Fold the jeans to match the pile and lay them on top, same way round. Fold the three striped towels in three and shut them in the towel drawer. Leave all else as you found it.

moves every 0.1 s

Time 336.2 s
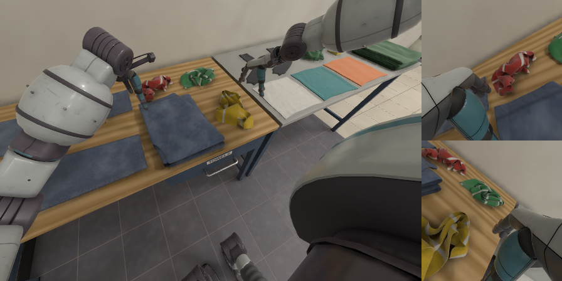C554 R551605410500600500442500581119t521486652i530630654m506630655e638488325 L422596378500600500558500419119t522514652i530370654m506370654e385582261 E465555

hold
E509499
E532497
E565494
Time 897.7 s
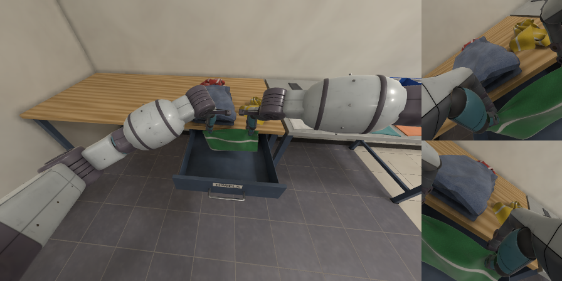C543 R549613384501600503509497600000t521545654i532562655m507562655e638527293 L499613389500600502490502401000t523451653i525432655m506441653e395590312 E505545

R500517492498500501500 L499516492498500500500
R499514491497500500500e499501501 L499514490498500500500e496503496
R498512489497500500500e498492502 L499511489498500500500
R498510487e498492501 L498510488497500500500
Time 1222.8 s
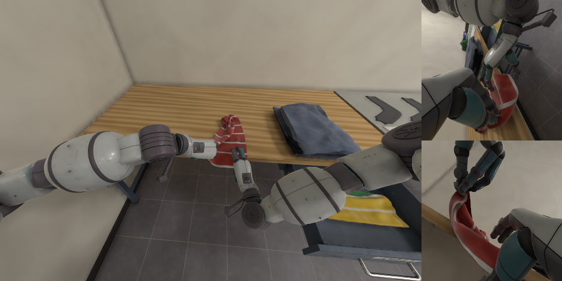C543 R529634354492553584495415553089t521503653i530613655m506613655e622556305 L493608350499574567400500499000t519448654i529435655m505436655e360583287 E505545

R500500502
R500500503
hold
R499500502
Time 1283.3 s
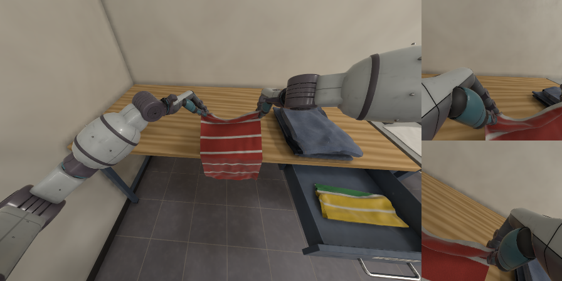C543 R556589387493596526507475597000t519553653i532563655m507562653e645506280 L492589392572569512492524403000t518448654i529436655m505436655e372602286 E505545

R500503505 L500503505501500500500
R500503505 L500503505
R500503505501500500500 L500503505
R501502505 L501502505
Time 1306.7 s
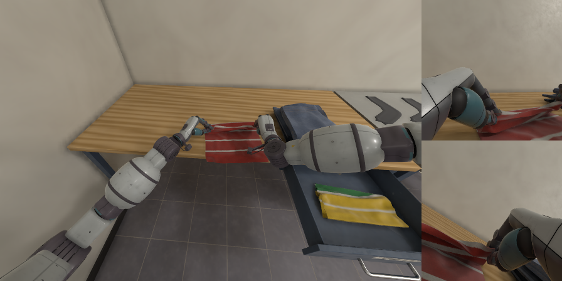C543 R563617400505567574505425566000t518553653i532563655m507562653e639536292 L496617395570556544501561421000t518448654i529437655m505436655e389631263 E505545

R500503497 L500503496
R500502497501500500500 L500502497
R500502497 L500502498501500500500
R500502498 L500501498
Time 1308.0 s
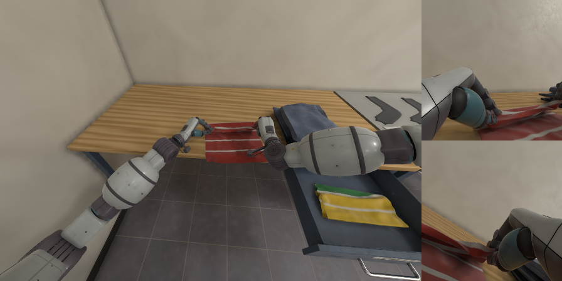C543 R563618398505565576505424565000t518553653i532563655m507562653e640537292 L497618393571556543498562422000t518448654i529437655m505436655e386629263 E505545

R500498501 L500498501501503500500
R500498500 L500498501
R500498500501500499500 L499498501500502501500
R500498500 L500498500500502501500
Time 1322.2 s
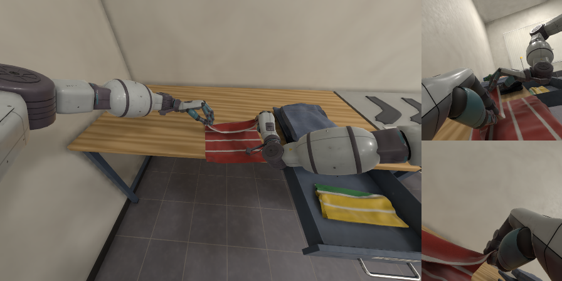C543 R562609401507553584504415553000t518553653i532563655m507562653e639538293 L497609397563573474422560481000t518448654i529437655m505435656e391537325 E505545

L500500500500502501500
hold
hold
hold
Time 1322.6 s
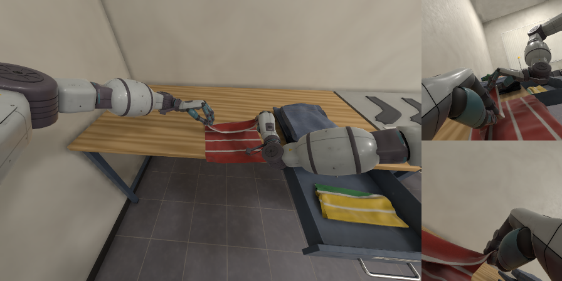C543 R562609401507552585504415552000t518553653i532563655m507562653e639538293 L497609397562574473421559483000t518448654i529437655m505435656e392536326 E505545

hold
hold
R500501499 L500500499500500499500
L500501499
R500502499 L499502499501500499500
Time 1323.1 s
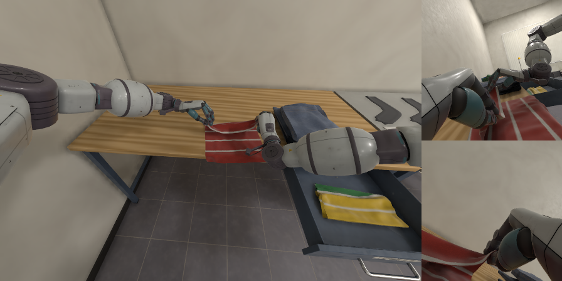C543 R562609400507552585504415552000t518553653i532563655m507562653e639538293 L497609397562573473422560483000t518448654i529437655m505435656e392537326 E505545

L499502499
R501502499 L499502499500499499500
R501501499499499500500 L499501499
R500502499 L499501499500500499500
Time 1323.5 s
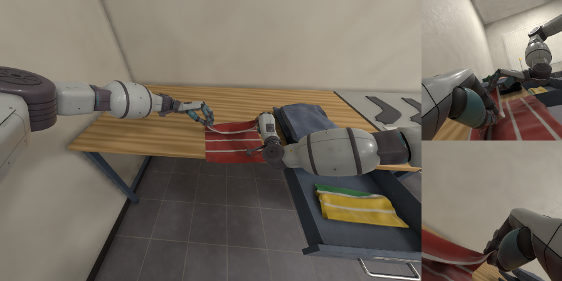C543 R563610400507553584504415553000t518553653i532563655m507562653e639538292 L497609396564573474423561482000t518448654i529437655m505435656e390538325 E505545

R500501499 L500501499500500499500
R500502499 L500502499
L499502499500499499500
R500501499
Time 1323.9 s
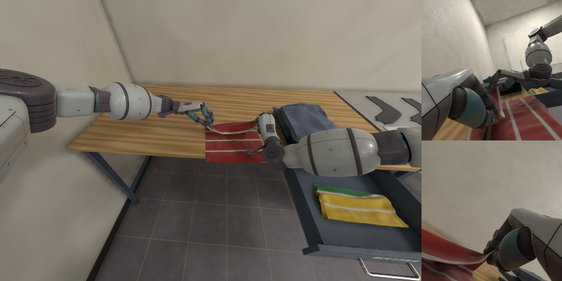C543 R563611400507553584504415553000t518553653i532563655m507562653e639538292 L496610396565572474424562482000t518448654i529437655m505435656e390539325 E505545

R500502499 L499502499501500499500
R500502499 L500501499501500499500
R501502499 L499502499500500499500
L499502499
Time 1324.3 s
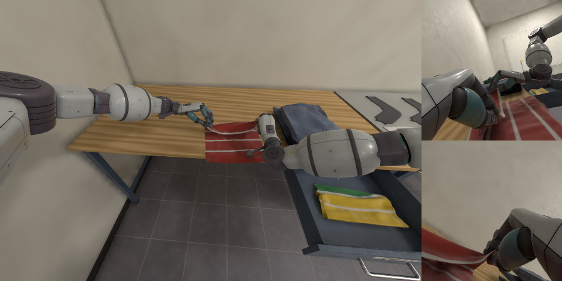C543 R563611399507553584504415553000t518553653i532563655m507562653e639539292 L496611395566571475425563482000t518448654i529437655m505435656e389540324 E505545

R500501499 L499502499500499499500
R500501499 L499502499
R500502499 L499502499500500499500
R500502500499500501500 L500501499500500499500
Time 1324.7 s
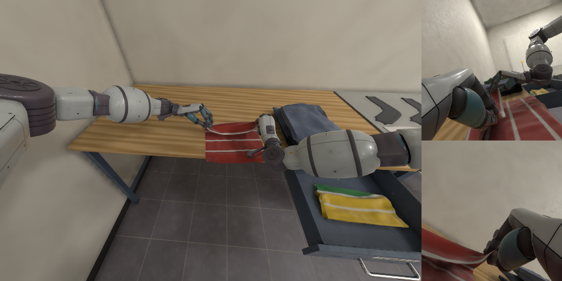C543 R563612399507553584504415553000t518553653i532563655m507562653e639539292 L496611395567570475426564482000t518448654i529437655m505435656e388541324 E505545

R500502500 L500502499
L499502499500499499500
R500501499
R500501499 L500501499500500499500
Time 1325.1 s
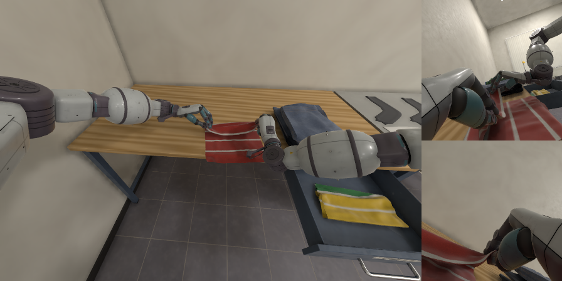C543 R563612399506554584504416554000t518553653i532563655m507562653e639539292 L496612395568570476426565481000t518448654i529437655m505435656e387542323 E505545

R501502499 L500501499501500499500
L500502500501500499500e500501500
R500501500 L499502500500500499500e501501501
R500501500 L500502499500500499500e500502500
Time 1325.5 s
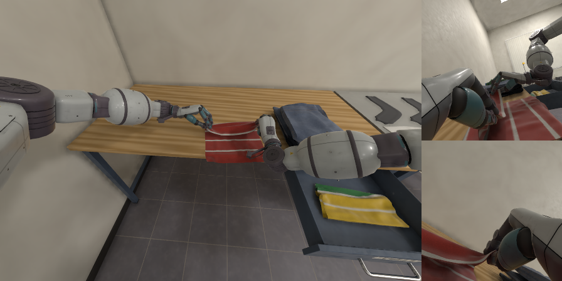C543 R563613398506554584504416554000t518553653i532563655m507562653e640540292 L496612394569569476428566481000t518448654i529437655m505435656e387542323 E505545

R500502499 L500502499500499499500e499503500
hold
R500501499499500500500 L499502499500500499500
R500501500
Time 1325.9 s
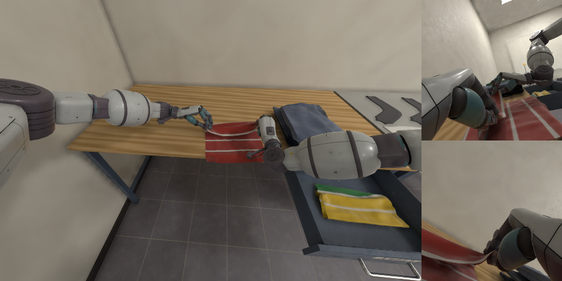C543 R563613398506555583504416555000t518553653i532563655m507562653e640540292 L496613394570568477429567481000t518448654i529437655m505435656e387543323 E505545

L500502500
hold
hold
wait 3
R500501500 L500501499
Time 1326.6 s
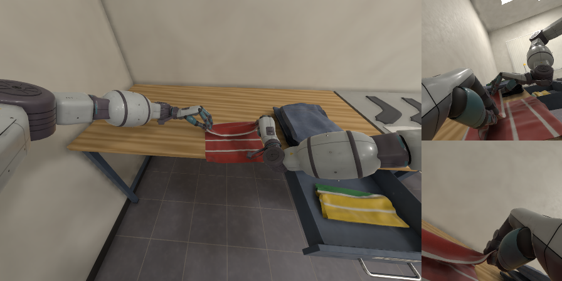C543 R563614398506555583504416555000t518553653i532563655m507562653e640540292 L496613394570568477429567481000t518448654i529437655m505435656e387544323 E505545

R500502499 L500502499
R500502499499500500500 L499502499
L499502500500500499500
R500501500
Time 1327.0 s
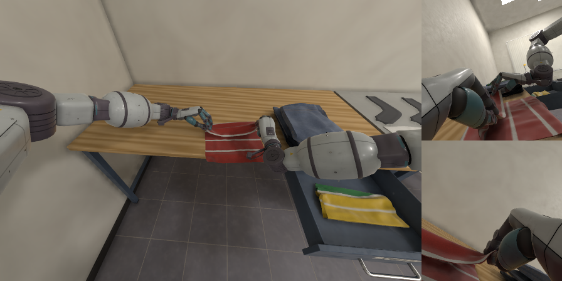C543 R563614398506556583504417555000t518553653i532563655m507562653e640540292 L496614394571567477429568481000t518448654i529437655m505435656e387544323 E505545

R500502500 L500502499
R501502500
R501502499 L500502499500499500500
R500502499499500500500 L500502500
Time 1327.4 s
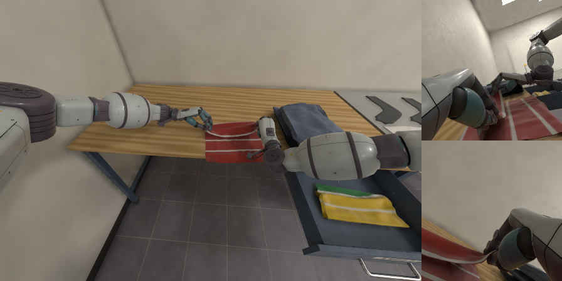C543 R563615397506556583504417556000t518553653i532563655m507562653e640540292 L496615393571567477429568480000t518448654i529437655m505435656e386545323 E505545

L500502500
R500501500 L500502500
L500502499500500499500
R500502500 L500502499
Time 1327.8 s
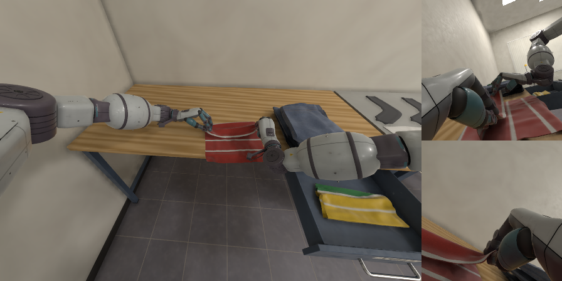C543 R563616397506556582504417556000t518553653i532563655m507562653e640540292 L496616393571567478430568480000t518448654i529437655m505435656e386546322 E505545

L499502499
R500501499499500500500 L499502500
R500501499 L500502500
R500502500 L500502499
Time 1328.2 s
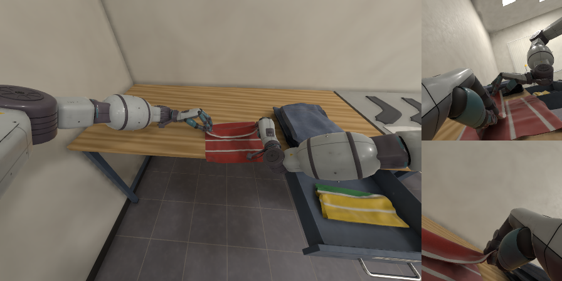C543 R563616397506557582504418557000t518553653i532563655m507562653e640540292 L496616393571566478430569480000t518448654i529437655m505435656e386546322 E505545

R500502500 L500502499501500499500
L500502500
R500501500499500500500 L500502500
R500502500 L500501500
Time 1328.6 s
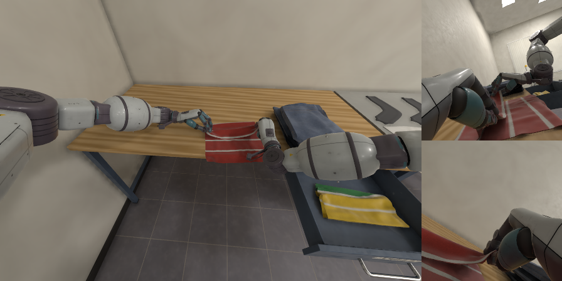C543 R563617397506558581504418558000t518553653i532563655m507562653e640540292 L496617393572566478431569480000t518448654i529437655m505435656e386547322 E505545

L500501499
R501502499 L500502500
L500502500
R500502500 L500502500500499499500
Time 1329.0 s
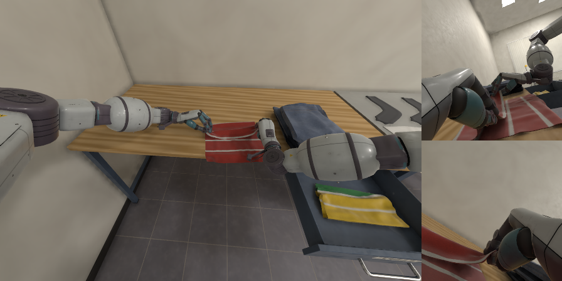C543 R563618397506558581504419558000t518553653i532563655m507562653e640541292 L496618393572566478431569480000t518448654i529437655m505435656e386548322 E505545

R500501500499500500500
R500501500 L499502499
R500501500
L500502500
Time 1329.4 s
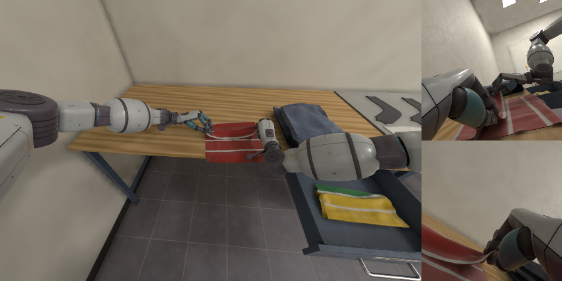C543 R563618397506559581504419559000t518553653i532563655m507562653e639541292 L496619393573565479431570480000t518448654i529437655m505435656e386549322 E505545

hold
hold
hold
R500500498t506525489i497482492m500495497 L498500499t506472488i500518492m501510494
R500500496t504507496i498497497m499505500 L497500499t505491495i500503497m501499497
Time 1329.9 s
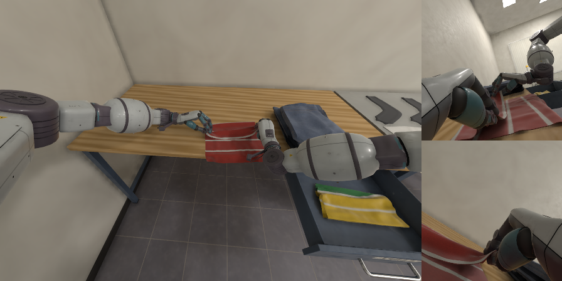C543 R563618397506559581504419559000t518553653i532563655m507562653e639541292 L496619393573565479431570480000t519448654i532437655m505435656e386549322 E505545

R501499494500500501500t503487500i499513500m499515501 L495499498t503511499i498487501m501489498
R501499493t504484501i499517500m500513501 L493499498t501517499i494480500m501484499
R500499492t504478501i499519500m500515501 L492499498t503522501i497481500m501484500
R500500492t501488501i499511500 L493499499t500513501i499489500m500491501
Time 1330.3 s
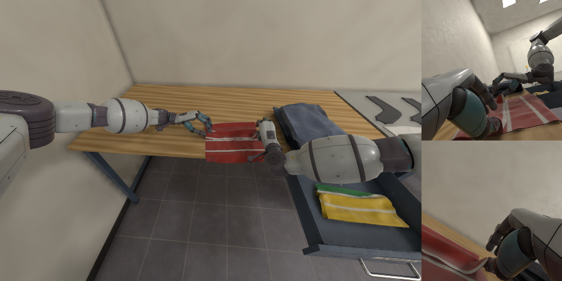C543 R563618394506559581505419559019t522538653i530579655m506577654e641541290 L493619392573565479431570480022t522462653i530421655m506420654e384548321 E505545

R501500492t500495500i500503499 L493499499t500505500i500497500m500498500
R501499492i500499500e502496498 L493499499t500499500m500501500
R500499492499500500500t500501500 L493499498t500499500m500501500
R500498493 L493499498
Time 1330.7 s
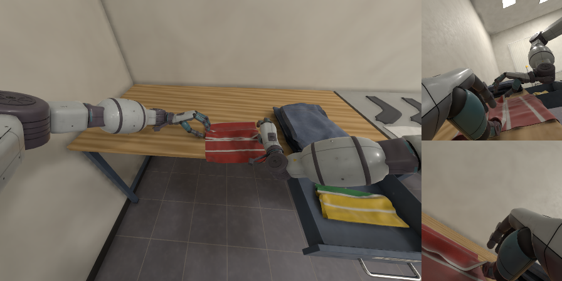C543 R563618390506559581505419559029t522533653i530583655m506582654e642540289 L490618391573565479431570480029t522467653i530417655m506418654e382548319 E505545

R500499492e502496498 L493499499
R500499492e500491501 L494498499
R500499492e498489503 L494498499
R500499493499500500500e498492502 L493499498
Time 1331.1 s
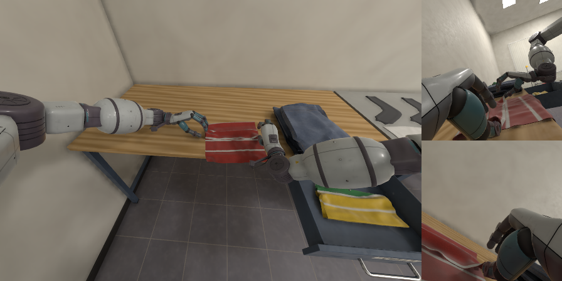C543 R564617387506559580505420559029t522533653i530582655m506582654e642537289 L487618391573565479431570480029t522467653i530417655m506418654e380548318 E505545

R500499493e500494500 L493499499
R501499492 L493499499
R501499493 L495499500
R500499496 L496499500
